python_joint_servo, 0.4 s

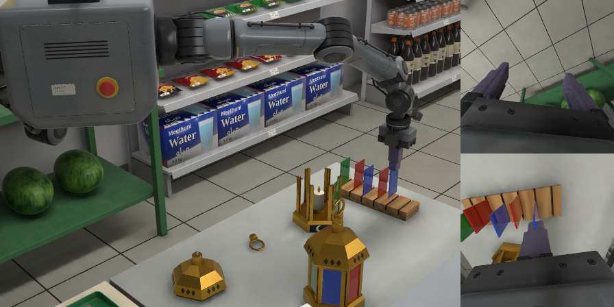R joints 66 90 -110 52 -53 24 -75, 197 -815 150, 0 -1 -100, -69 -72 1, 2. L joints 30 -12 -29 78 15 -110 16, 535 -2 199, 0 0 -100, 0 100 0, 94. Torso joints 528. Base. Camera -1435 -239 998, 90 -5 -43, -7 -100 -3
right.servo_j([1.159, 1.564, -1.917, 0.903, -0.927, 0.426, -1.315])
right.gripper.move(0.002)
left.servo_j([0.518, -0.201, -0.498, 1.356, 0.254, -1.913, 0.288])
left.gripper.move(0.094)
torso.move(0.528)
base.move(0.000, 0.000, 0.000)

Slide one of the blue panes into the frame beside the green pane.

right.servo_j([1.253, 1.695, -1.726, 1.038, -1.179, 0.259, -1.688])
right.gripper.move(0.000)
